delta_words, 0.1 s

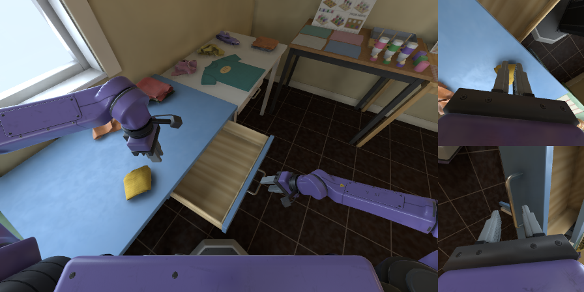R 208 658 270, -52 79 32, -67 -61 42, 43. L -191 425 267, 0 100 0, 1 0 -100, 14. Base. Head 0 54. Camera 1436, 0 81 58, 100 0 0

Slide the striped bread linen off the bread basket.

R right 4 up 37 near 5 tipnear 5 cw 5 tipright 2 open 2 L right 0 E500500
